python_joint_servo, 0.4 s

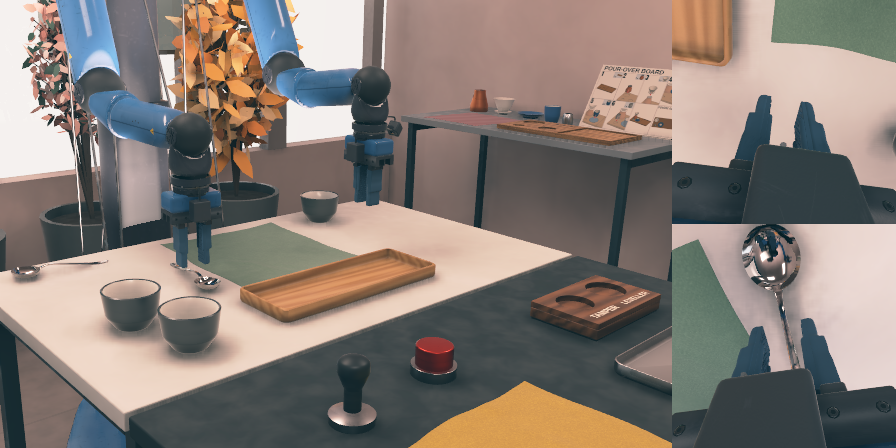R joints -3 11 78 0 -89 9, 501 -192 879, 0 0 -100, -10 -100 0, 32. L joints -5 22 76 0 -98 -85, 565 172 952, 0 0 -100, -100 1 0, 24. Torso joints 830. Base. Camera 1643 -837 1316, -73 63 -27, 65 76 2
right.servo_j([-0.057, 0.190, 1.363, -0.004, -1.554, 0.155])
right.gripper.move(0.032)
left.servo_j([-0.091, 0.375, 1.326, 0.001, -1.704, -1.488])
left.gripper.move(0.024)
torso.move(0.830)
base.move(0.000, 0.000, 0.000)

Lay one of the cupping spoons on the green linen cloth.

right.servo_j([-0.058, 0.189, 1.295, -0.004, -1.485, 0.156])
